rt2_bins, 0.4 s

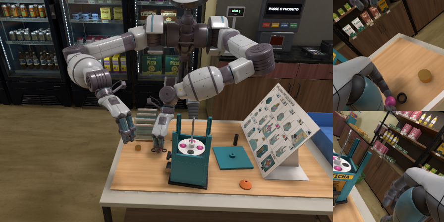R 853 -257 208, 25 18 -95, 79 54 31, 20, tips 22 38 153, 34 78 154, 9 79 154. L 692 -136 33, 0 0 -100, -98 18 0, 9, tips 21 -36 153, 24 -76 154, 9 -55 81. Base. Camera 1608 -92 764, -87 -1 -50, -2 100 1

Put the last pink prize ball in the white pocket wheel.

0 128 128 128 128 128 128 212 128 128 128 128 128 128 128 128 128 130 129 165 132 127 143 255 128 128 128 128 128 128 128 128 128 128 128 128
